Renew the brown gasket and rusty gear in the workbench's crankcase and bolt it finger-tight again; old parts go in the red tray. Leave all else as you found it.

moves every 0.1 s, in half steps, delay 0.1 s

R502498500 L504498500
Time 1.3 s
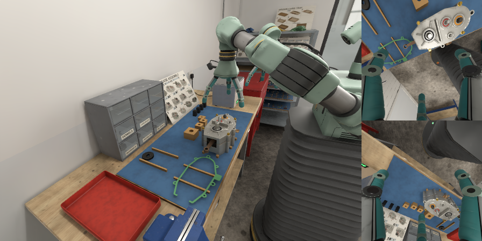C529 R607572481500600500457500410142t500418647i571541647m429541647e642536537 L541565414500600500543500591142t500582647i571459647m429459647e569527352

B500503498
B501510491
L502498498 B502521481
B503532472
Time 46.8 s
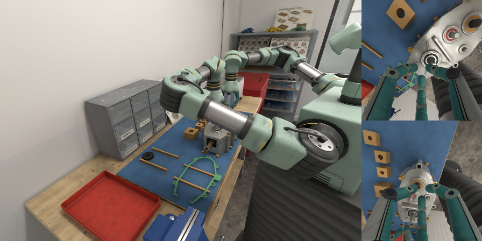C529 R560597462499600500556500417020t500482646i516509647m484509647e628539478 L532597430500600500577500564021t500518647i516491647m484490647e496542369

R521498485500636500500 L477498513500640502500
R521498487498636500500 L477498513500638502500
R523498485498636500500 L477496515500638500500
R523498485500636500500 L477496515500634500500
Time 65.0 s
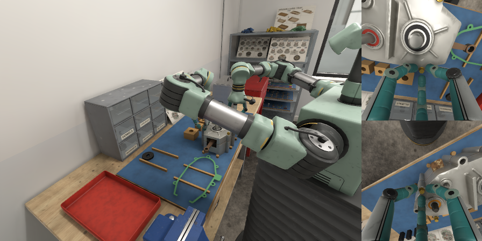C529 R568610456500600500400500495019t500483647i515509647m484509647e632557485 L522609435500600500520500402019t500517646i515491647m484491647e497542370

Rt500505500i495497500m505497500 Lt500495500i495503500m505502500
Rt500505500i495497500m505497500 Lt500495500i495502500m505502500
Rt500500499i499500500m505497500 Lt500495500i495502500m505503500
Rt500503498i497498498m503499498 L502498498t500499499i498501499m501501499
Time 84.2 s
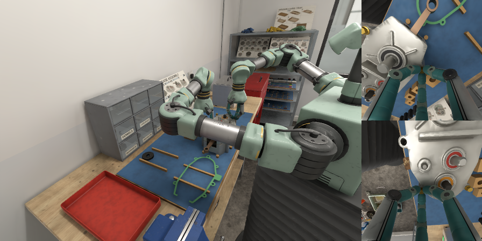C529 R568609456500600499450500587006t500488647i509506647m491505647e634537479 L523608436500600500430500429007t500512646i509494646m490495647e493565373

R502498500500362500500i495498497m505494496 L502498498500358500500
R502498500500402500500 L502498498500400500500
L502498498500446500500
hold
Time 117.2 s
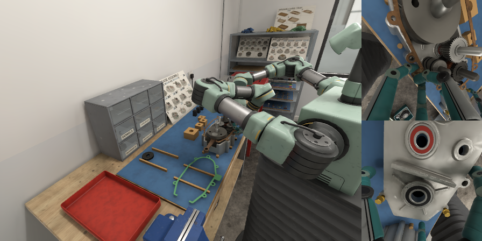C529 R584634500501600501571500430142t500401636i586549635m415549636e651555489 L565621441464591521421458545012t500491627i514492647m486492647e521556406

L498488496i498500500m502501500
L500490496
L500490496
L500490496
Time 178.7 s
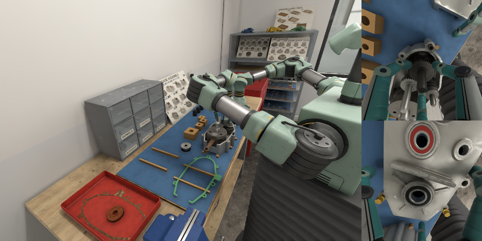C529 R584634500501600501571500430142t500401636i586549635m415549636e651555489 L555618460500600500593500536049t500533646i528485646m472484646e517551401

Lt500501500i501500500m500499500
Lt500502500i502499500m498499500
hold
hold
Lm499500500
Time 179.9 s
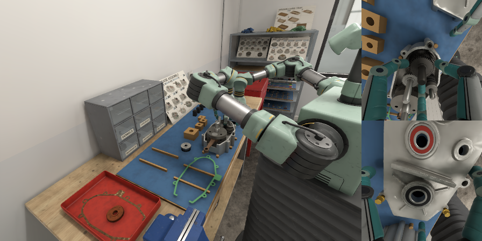C529 R584634500501600501571500430142t500401636i586549635m415549636e651555489 L555613460499600500593500536063t500539646i534481646m464480646e517549401

L498418496
L492424492500498500500
L479436485500494500500
L448460471500482500500
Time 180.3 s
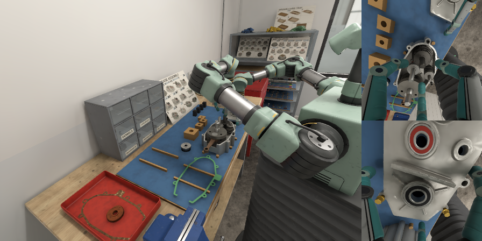C529 R585633500501600501571500430142t500401636i586549635m415549636e651555489 L554600460499600500593500536064t500540646i534481646m465480646e519540399

L418480457500472500500
L395496446500464500500
L389504439500462500500
L389512439500460500500
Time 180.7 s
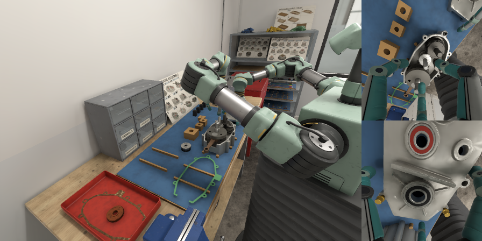C529 R584634500501600501571500430142t500401636i586549635m415549636e651555489 L541597453500600500586500551064t500540646i534481646m465480646e513537390

L393522438500460500500
L397534438500462500500
L399544438500464500500
L404556436500466500500
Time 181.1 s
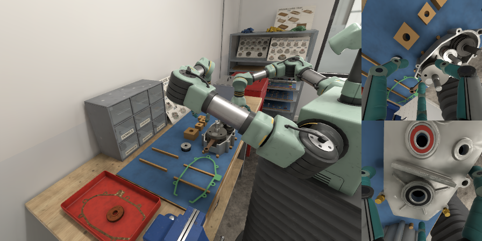C529 R584633500501600501571500430142t500401636i586549635m415549636e651555489 L520602442500600501570500571064t500540646i534481646m465480646e499542374

L408562437500468500500
L415562441500470500500
L425558446500472500500
L442542459500478502500
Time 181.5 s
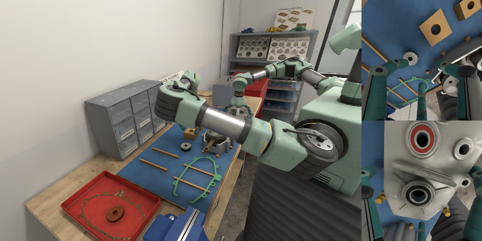C529 R584633499501600501571500430142t500401636i586549635m415549636e651555489 L506612433500600501558499582064t500540646i534481646m465480646e493548365

L462528472500484502500
L481512485
hold
hold
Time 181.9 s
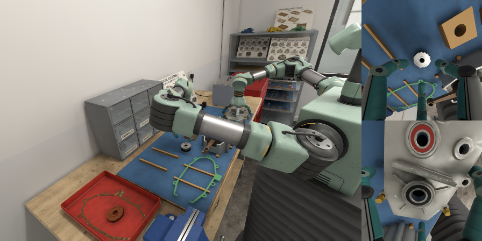C529 R584633499501600502571500430142t500401636i586549635m415549636e651555489 L499617428499600501550500587064t500540646i534481646m465480646e489552358

hold
hold
hold
L502498500
L504498500
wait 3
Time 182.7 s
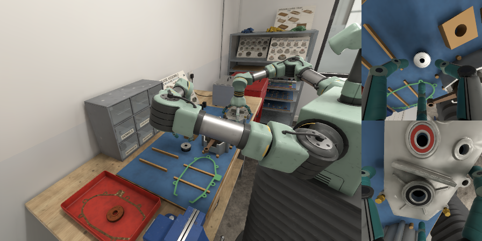C529 R584633499501600502571500430142t500401636i586549635m415549636e651555489 L500617428499600501550500587064t500540646i534481646m465480646e489552358

L502508498
L502522498498500498500
L504540496
L502552496
L502554496
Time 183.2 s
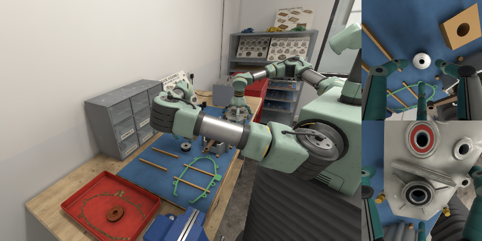C529 R584633499501600502571500430142t500401636i586549635m415549636e651555489 L500622428500600500550500587064t500540646i534481646m465480646e489555359

L502548496
L502538498
L502530498
L502518498
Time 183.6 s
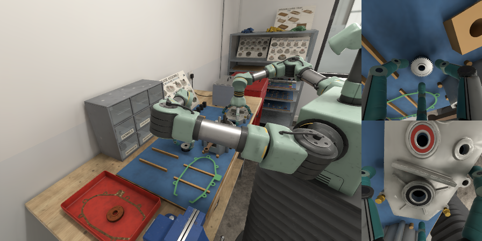C529 R584633499501600502571500430142t500401636i586549635m415549636e651555489 L500629428500600500550500587064t500540646i534481646m465480646e488559359

hold
hold
hold
Lt500492500i493503500m507504500
L500498498t500488500i490505500m510505500
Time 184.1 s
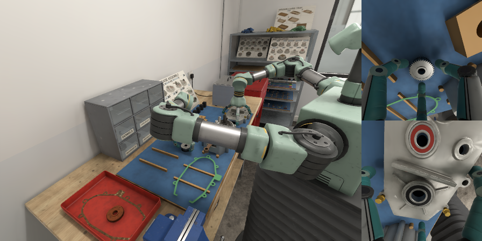C529 R584633499501600502571500430142t500401636i586549635m415549636e651555489 L500632428500600500550500587064t500540646i534481646m465480646e488560359

Lt500488500i490505500m510505500
Lt500489500i491506500m510505500
Lt500499499i499502499m501501499
Lt500495497i493505497m506504497
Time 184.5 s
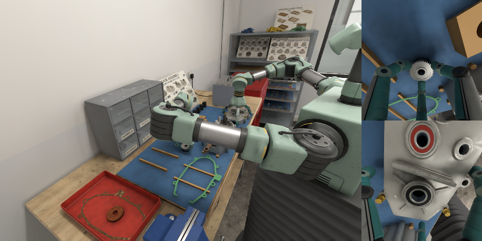C529 R584633499501600502571500430142t500401636i586549635m415549636e651555489 L500632428500600500550500587045t500529648i527484647m474484647e488560359

Lt500491496i488508495m511507495
Lt500489496i487508495m512507495
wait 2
L502486500m511506496
L502474500
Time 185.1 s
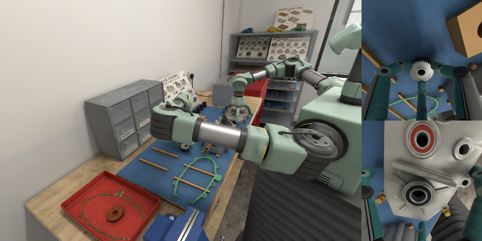C529 R584633499501600502571500430142t500401636i586549635m415549636e651555489 L500632428500600500550500587044t500530646i526485646m474485646e488560359

L504452500
L506438500
L518428509
L531426518500498500500
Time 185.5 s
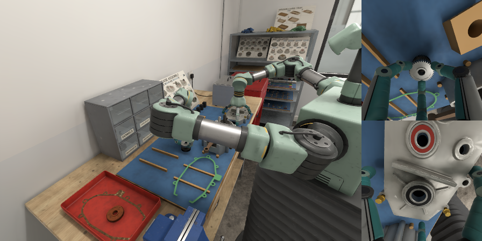C529 R584633499501600502571500430142t500401636i586549635m415549636e651555489 L500626428500600500550500587044t500529646i526485646m474485646e488557359

L552422533500494500500
L569420546500492500500
L585416555500490500500
L593418559500490500500
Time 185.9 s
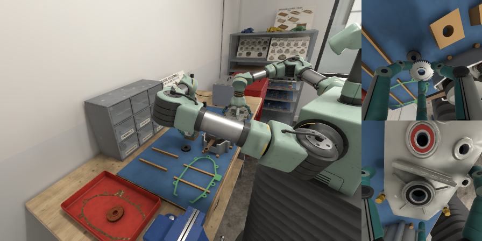C529 R584633499501600502571500430142t500401636i586549635m415549636e651555489 L509612434500600500547500588044t500529646i526485646m474485646e494548367

L597424558500490500500
L599436554500490500500
L600452546500490500500
L598468538500490500500
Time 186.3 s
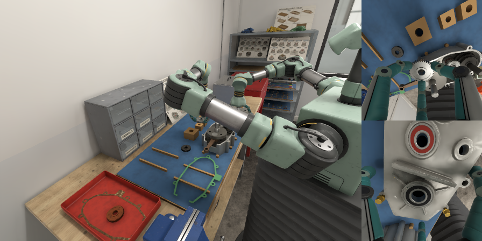C529 R584633500501600501571500430142t500401636i586549635m415549636e651555489 L523601444500600500542500591044t500529646i526485646m474485646e500542376

L594484530500490500500
L589494525500490500500
L573498518500492500500
L551500511
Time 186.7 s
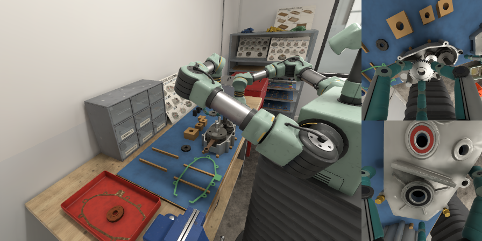C529 R584633500501600501571500430142t500401636i586549635m415549636e651555489 L539597450500600499537501593044t500529646i526485646m474485646e508539387

L528498504
hold
hold
hold
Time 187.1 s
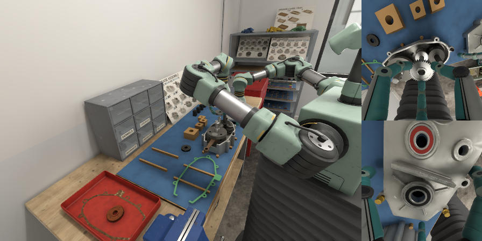C529 R584634500501600501571500430142t500401636i586549635m415549636e651555489 L546598452500600499535501594044t500529646i526485646m474485646e511539391

Li488509495
hold
hold
L498496496
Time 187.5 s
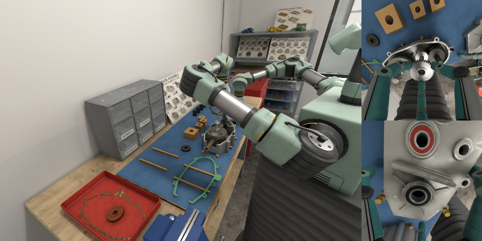C529 R584633500501600501571500430142t500401636i586549635m415549636e651555489 L546598452500600499535501594044t500530646i526485646m474485646e511540391

hold
hold
L498506496502498500500
L498514496
L500524496
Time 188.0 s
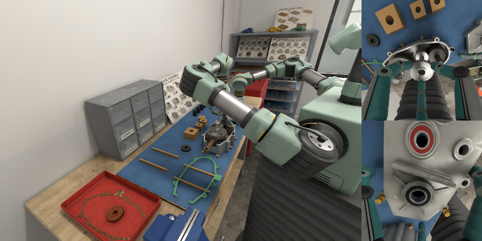C529 R584633500501600501571500430142t500401636i586549635m415549636e651555489 L546598452500600500535500594044t500530646i527485646m474485646e511540390

L500526496
L500528496
L500528496
L500532496
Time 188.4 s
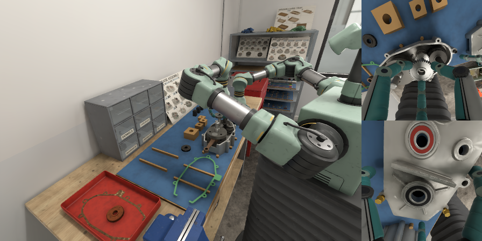C529 R584634500501600501571500430142t500401636i586549635m415549636e651555489 L546603452500600500534500594044t500530646i526485646m474485646e510543391

L500540496
L500542498e491540510
L500542498
L500534498
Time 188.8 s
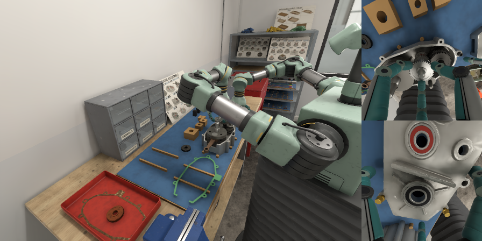C529 R584633500501600501571500430142t500401636i586549635m415549636e651555489 L546609452500600500534500594044t500530646i526485646m474485646e509547391

L498526496
hold
L500504496
hold
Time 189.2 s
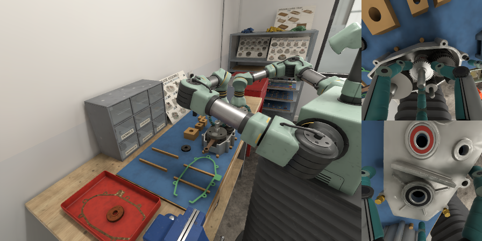C529 R584634500501600501571500430142t500401636i586549635m415549636e651555489 L546615452500600500534500594044t500530646i526485646m474485646e508551392

hold
L498498496t500495499i494504498m505503499
Lt500501500i499500500m501500500
Lt500501500i501499500m499499500
Lt500502500i503499500m498498500
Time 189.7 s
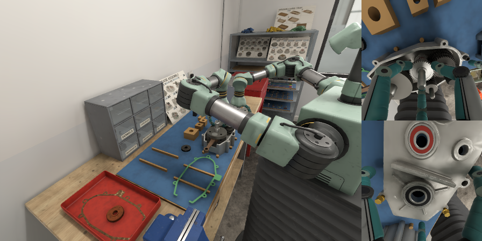C529 R584633500501600501571500430142t500401636i586549635m415549636e651555489 L546615452500600500534500594045t500531647i527485646m473485646e508552392

Lt500503500i504498500m497498500
hold
Li502499500
Lt500502500i501499500
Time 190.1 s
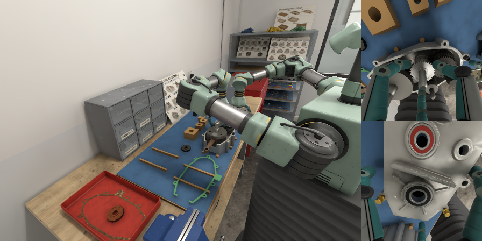C529 R584634500501600501571500430142t500401636i586549635m415549636e651555489 L545615452500600500534500594052t500534647i530483646m471483646e508552392

Lm499499500
hold
Lm499499500
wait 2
L500488498t500502500i502499500m498499500
L500474498
L500452498
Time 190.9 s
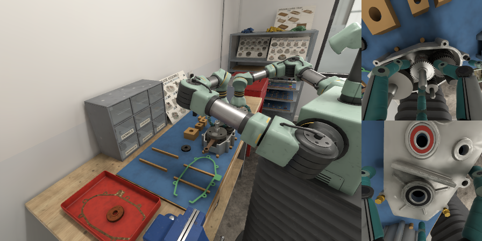C529 R584633500501600501571500430142t500401636i586549635m415549636e651555489 L545614452500600500534500594057t500537647i532482646m468481646e508551392

L502434496
L500424496
L496424494
L480436491
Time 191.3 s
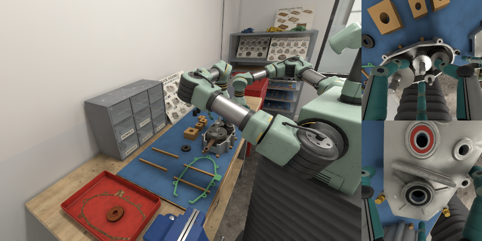C529 R584633500501600501571500430142t500401636i586549635m415549636e651555489 L545604452500600500534500594060t500538647i533481646m467481646e509545391

L459452486500504500500
L431476476500506500500
L410496469500510500500
L400514460500510500500
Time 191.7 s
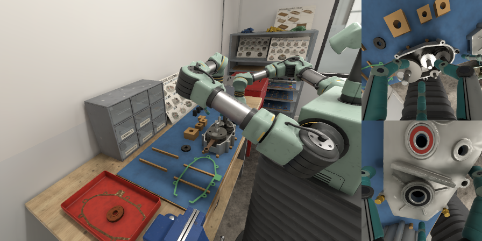C529 R585633500501600501571500430142t500401636i586549635m415549636e651555489 L538597450500600500536500593060t500538647i533481646m467481646e508540387

L398528456500512500500
L401546448500512500500
L403560442500510500500
L405570438500510500500
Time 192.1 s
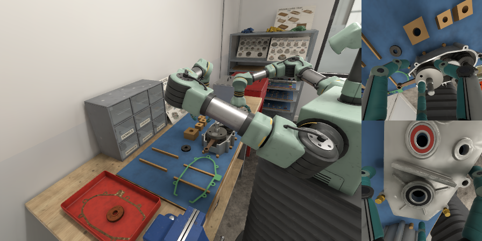C529 R584633500501600501571500430142t500401636i586549635m415549636e651555489 L521602442500600500543500591060t500538647i533481646m467481646e500542376

L411572439500510500500
L421570443500510500500
L433562450
L448546463500506502500
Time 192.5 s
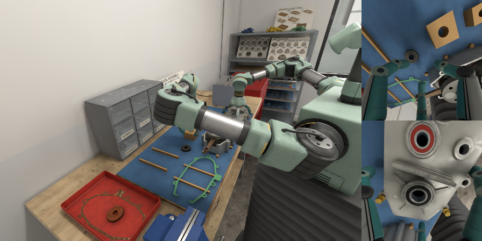C529 R584633499501600502571500430142t500401636i586549635m415549636e651555489 L504616431501600500548500588060t500538647i533481646m467481646e490552362

L465530474
hold
L496504494
hold
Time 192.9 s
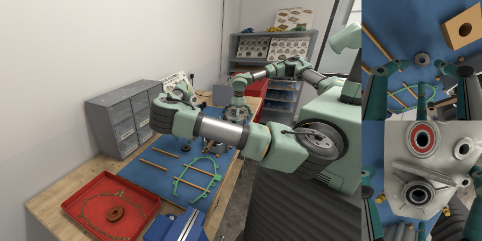C529 R584633499501600502571500430142t500401636i586549635m415549636e651555489 L499620428500600500550500587060t500538647i533481646m467481646e489554358

L502498498
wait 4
L502496500
hold
hold
hold
L504508498
L504522498
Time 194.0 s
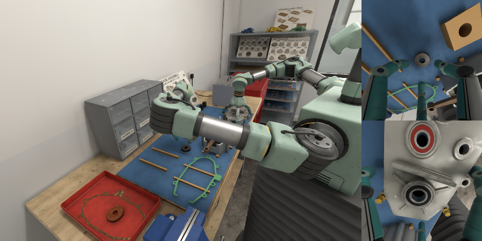C529 R584633499501600502571500430142t500401636i586549635m415549636e651555489 L499620428500600500549500587060t500538647i533481646m467481646e489554359

L504542498500502500500
L504552500
L504554498
L504548500
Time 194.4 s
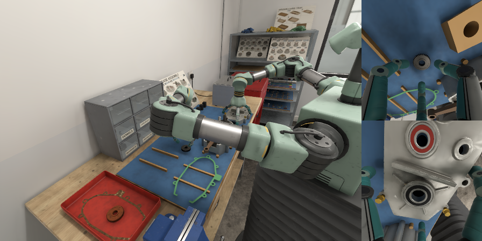C529 R584633499501600502571500430142t500401636i586549635m415549636e651555489 L500628428500600500550500587060t500538647i533481646m467481646e488559360

L502538498
L502528498
L502518498
hold
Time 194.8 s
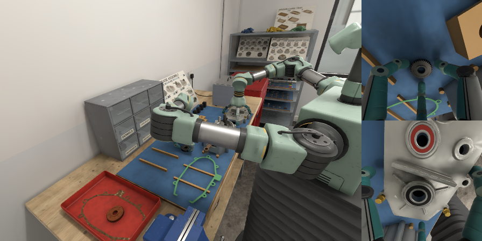C529 R584633499501600502571500430142t500401636i586549635m415549636e651555489 L500634429500600500550500586060t500538647i533481646m467481646e488562360

hold
hold
Lt500496500i497502500m503502500
L500496498t500488500i490506500m510506500
Lt500488500
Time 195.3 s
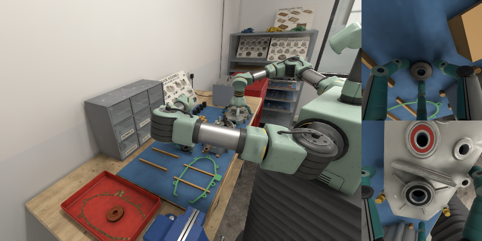C529 R584633499501600502571500430142t500401636i586549635m415549636e651555489 L500635429500600500550500587059t500537647i532481646m468481646e488563360

Lt500488500i490506500m510506500
Lt500498499i498501499m501501499
Lt500494497i493504497m506504497
Lt500490495i488507494m512507494
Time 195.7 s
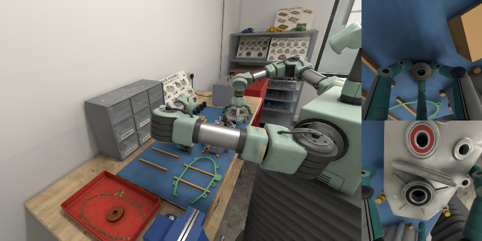C529 R584633499501600502571500430142t500401636i586549635m415549636e651555489 L500635429500600500550500586043t500528648i526485647m474485647e488563360

Lt500489495i486508494m514508494
Lm513507495
hold
Lt500490497
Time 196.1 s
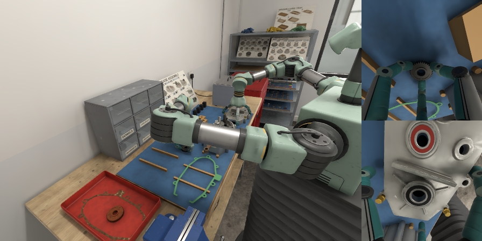C529 R584633499501600502571500430142t500401636i586549635m415549636e651555489 L500635429500600500550500587041t500527646i525485646m475486646e488563360

Li487509495
hold
hold
L502484498
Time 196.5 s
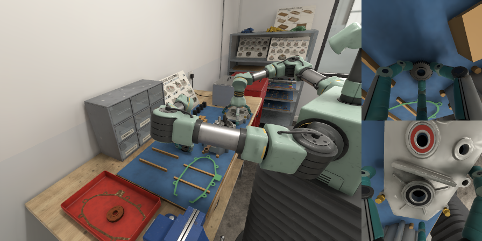C529 R584633499501600502571500430142t500401636i586549635m415549636e651555489 L500635429500600500550500587041t500527646i525485646m475486646e488563360

L502470498
L502448498
L504432500
L512422503
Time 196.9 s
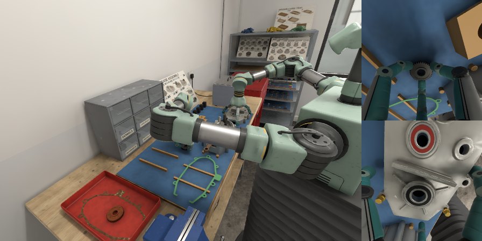C529 R584633499501600502571500430142t500401636i586549635m415549636e651555489 L500632429500600500550500586041t500528646i525485646m475486646e488561360

L521422511
L543420527m514506495
L564418540
L581416553
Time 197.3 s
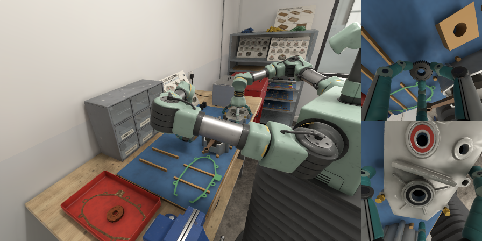C529 R584633499501600502571500430142t500401636i586549635m415549636e651555489 L503619430500600500550500587041t500527646i525485646m475486646e490553361

L591418555
L595424558
L597432556
L601446556
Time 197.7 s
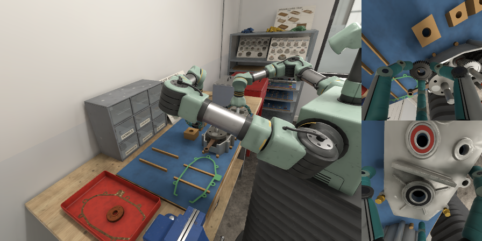C529 R584633500501600501571500430142t500401636i586549635m415549636e651555489 L517605440500600500550500587041t500527646i526486646m475485646e497545372

L605460556
L609474554
L611486555
L609494550
